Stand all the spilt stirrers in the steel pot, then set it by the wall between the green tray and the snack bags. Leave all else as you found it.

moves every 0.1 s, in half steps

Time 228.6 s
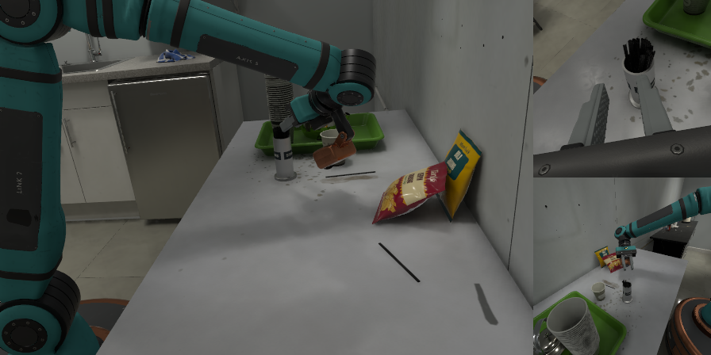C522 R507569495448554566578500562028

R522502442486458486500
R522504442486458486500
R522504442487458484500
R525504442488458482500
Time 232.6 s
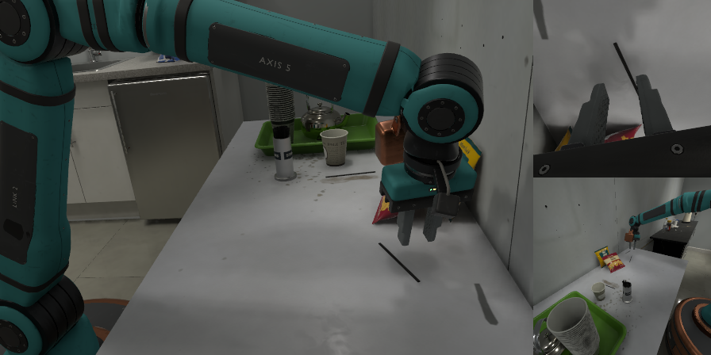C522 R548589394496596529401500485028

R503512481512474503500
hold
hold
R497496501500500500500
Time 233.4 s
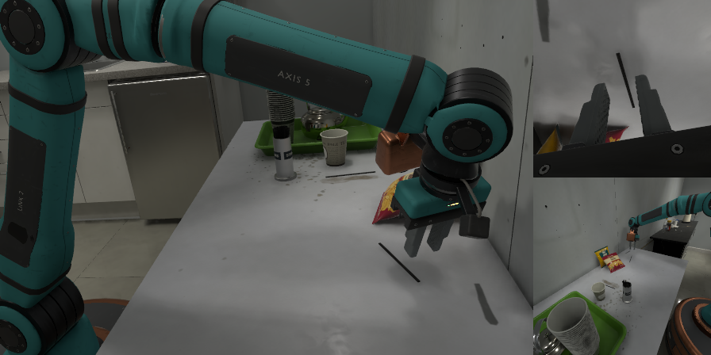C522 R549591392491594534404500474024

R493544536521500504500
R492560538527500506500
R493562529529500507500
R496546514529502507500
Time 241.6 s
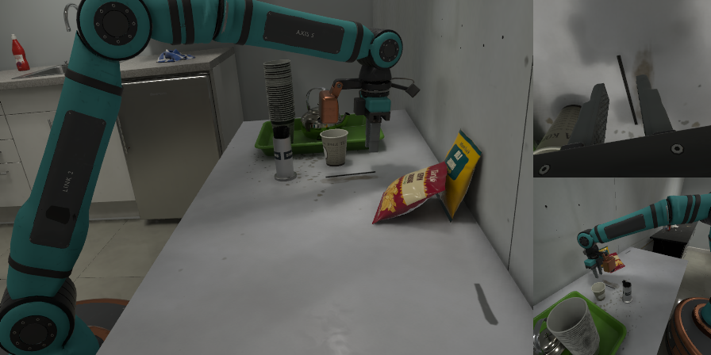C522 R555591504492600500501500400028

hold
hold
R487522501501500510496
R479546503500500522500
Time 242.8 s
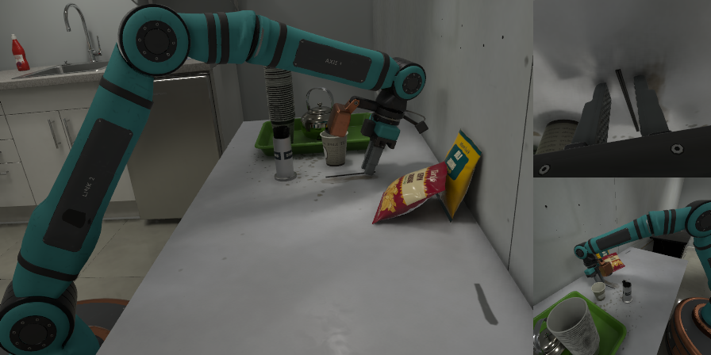C522 R552606505464593500501500400024

R497498501500500500476
hold
hold
R498498499
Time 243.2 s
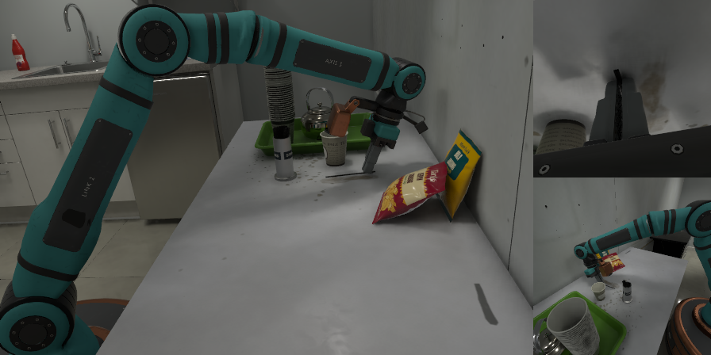C522 R552606505464593500501500400003

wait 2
R496470499498502484500
R491442499495504468500
R479408505494506455500
R469398513495506453500
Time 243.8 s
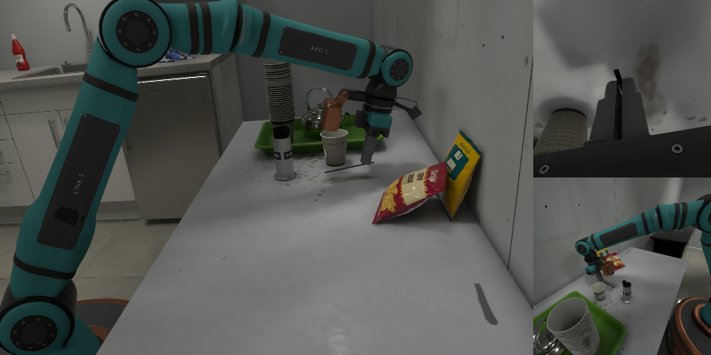C522 R550598505479598498499498400003

R461398522495504453500
R453404526495504453500
R446408531496506456500
R441412535496506456500
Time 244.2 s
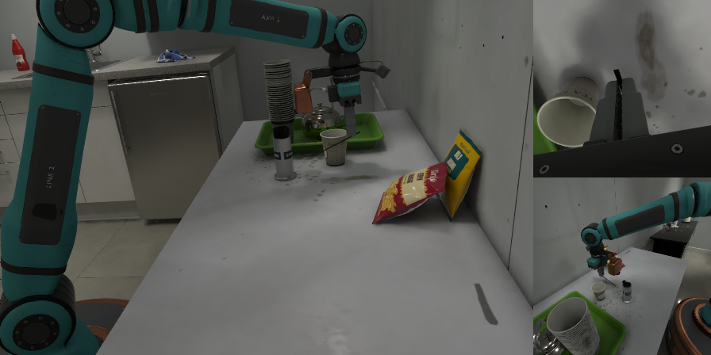C522 R543581510507600495494496400003

R437418537496506456500
R431422538495504453500
R427426540495506453500
R424430541496506456500
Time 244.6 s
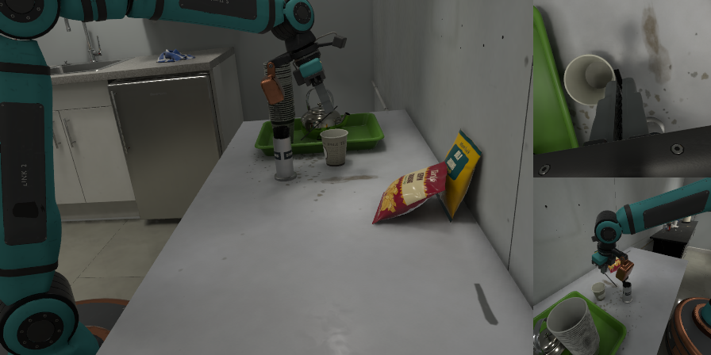C522 R531567516535593491489495401003

R421434543496506456500
R419438542496504456500
R413442543494504455500
R413448540494506455500
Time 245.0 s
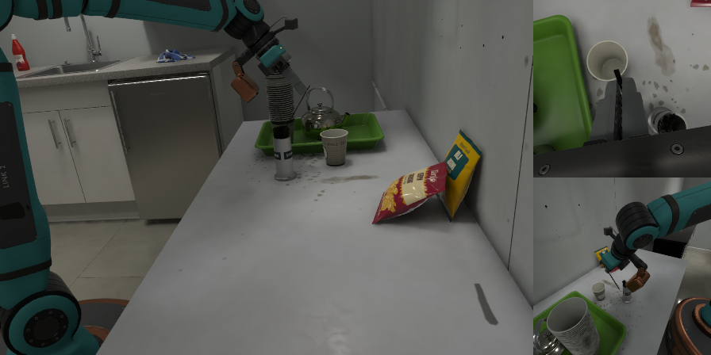C522 R517556524559580487484495401003

R416458532496506456500
R426468520497504457500
R451480508497502472500
hold
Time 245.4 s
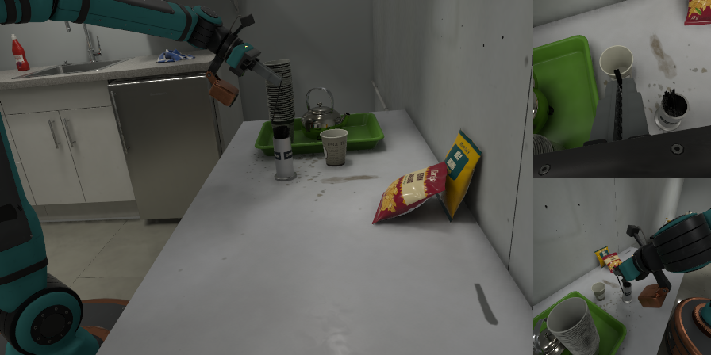C522 R503550529577562483481497402003

R494496501499500497500
hold
hold
R492504466498502484500
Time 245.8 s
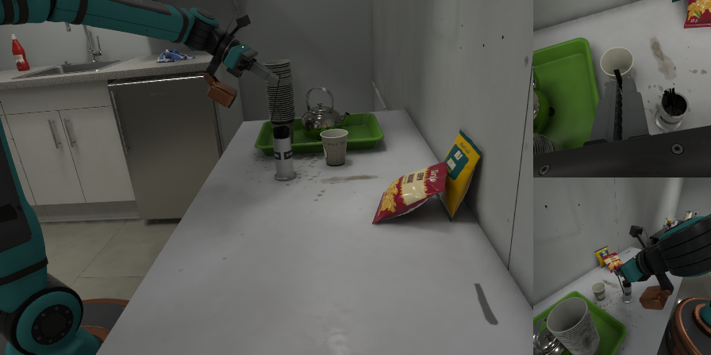C522 R503549529578561483480497402003

R489510435497506469500
R482512416496506456500
R480508426495506458500
R485512451496504471500
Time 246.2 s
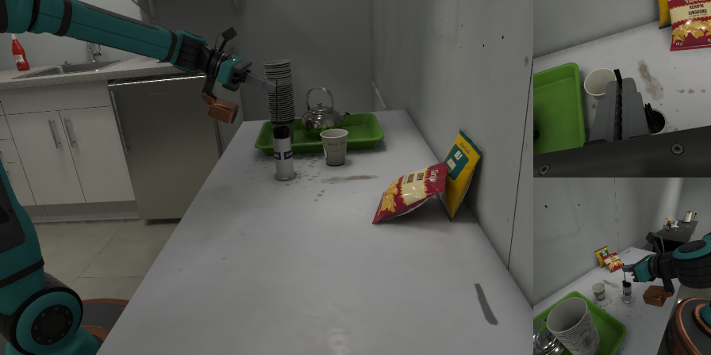C522 R501551518587545480477499403003

R493518474
R499534490
R499548497
R498562499
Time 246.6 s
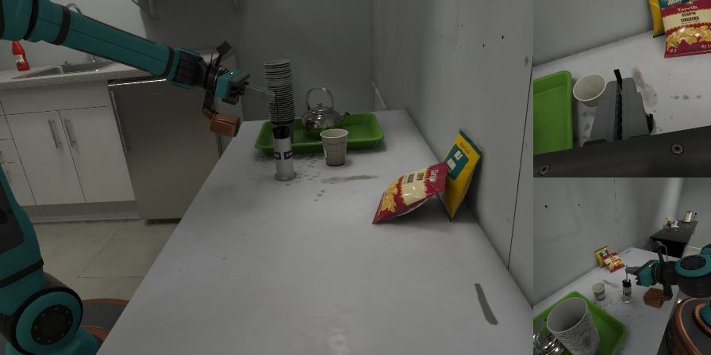C522 R500556514591536478476500403003

R496568499
R497562498
R497550498500500500517
R498528499
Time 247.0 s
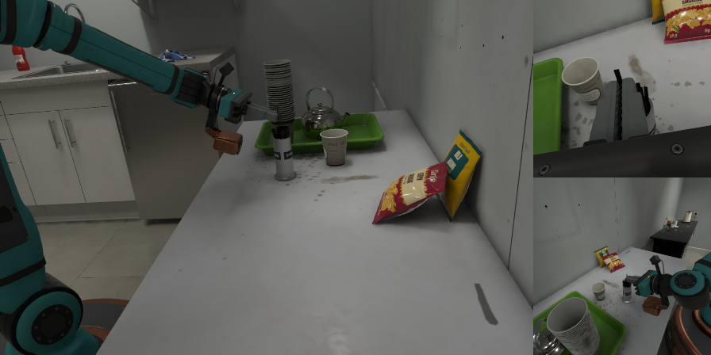C522 R500569514591536478476500403003

hold
hold
hold
hold
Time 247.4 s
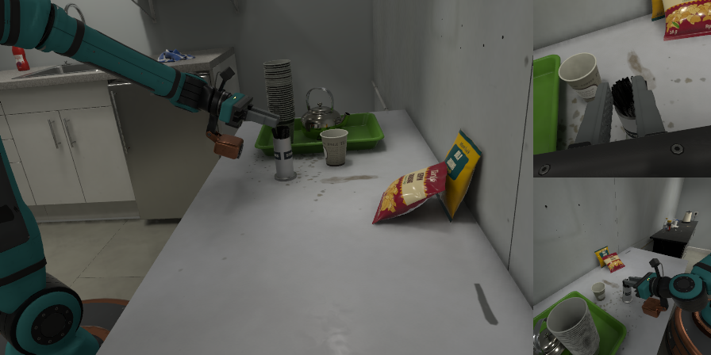C522 R500571514591536478476500403020

R496494499501492513540
R494494498501484527540
R492490497501476534535
R492492494502474537500
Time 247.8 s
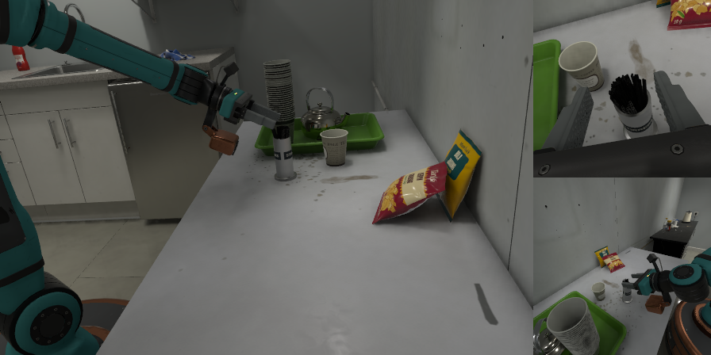C522 R500570513587548485484498401061

R492494494502474537500
R490494493503476538500
R488498492502476537500
R488496489502476537500
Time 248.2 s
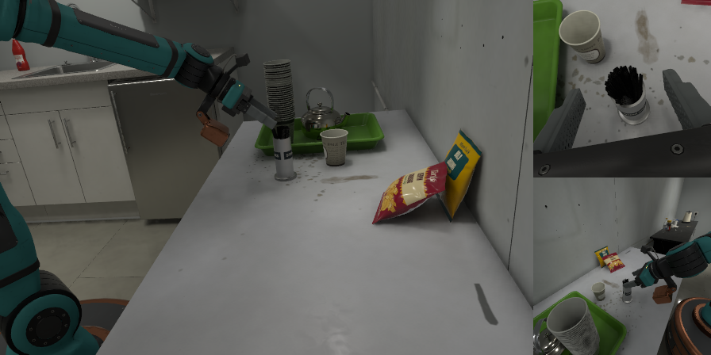C522 R498570512574567498500497400076

R488498489502474537500
R488498492503476536500
R491498496502484526500
R494498498
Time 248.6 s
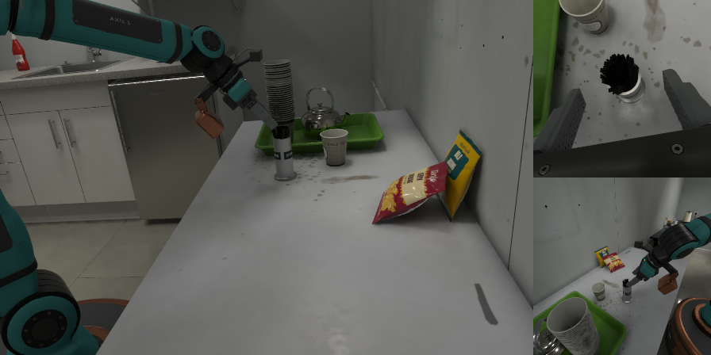C522 R497570511558581508515500401076

R496498499501498503500
hold
hold
R507534500
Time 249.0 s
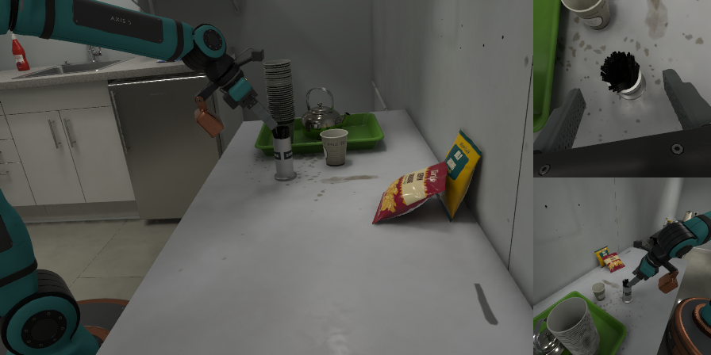C522 R497570511557582509516500401076

R516570501
R527592503
R528584505
R527564503
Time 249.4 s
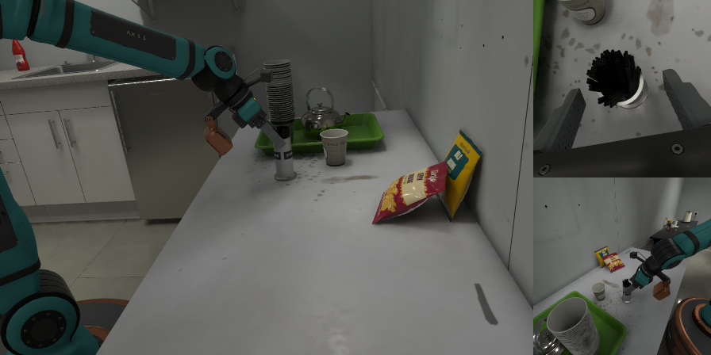C522 R500582511557582509516500401076

R522548503
R513526502
hold
hold
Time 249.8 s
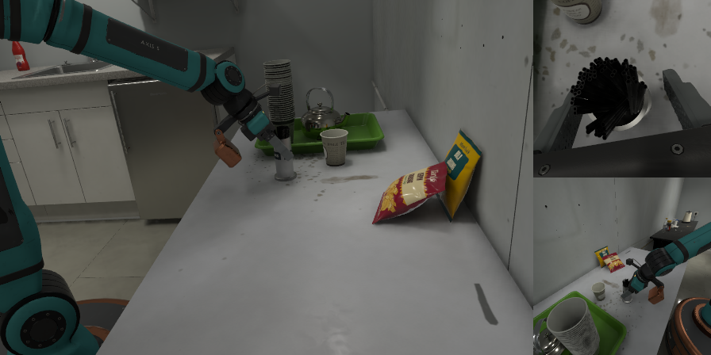C522 R504591512557582509516500401076

R497496498500500500460
R498496499500500500460
R498498499500500500460
R498498499500500500460
